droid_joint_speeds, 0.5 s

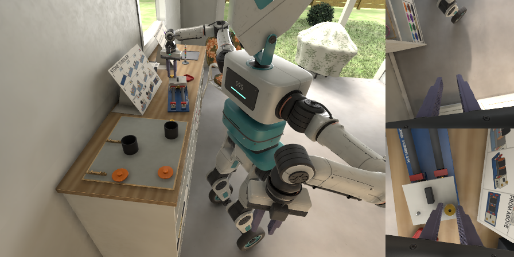R joints 66 121 -78 94 -79 81 -77, 176 -670 96, 0 0 -100, 76 -65 0, 31. L joints 98 88 -79 115 -81 108 -96, 340 430 178, 0 0 -100, -82 58 0, 32. Torso joints 371. Base. Camera 640 590 750, -34 -69 -64, -90 43 2

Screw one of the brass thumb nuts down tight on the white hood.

[0.11, -0.01, -0.04, 0.00, -0.05, 0.05, -2.09, 0.76, 0.00, 0.00, 0.00, 0.00, 0.00, 0.00, 0.00, 0.75, 0.000, 0.000, 0.000, 0.000]
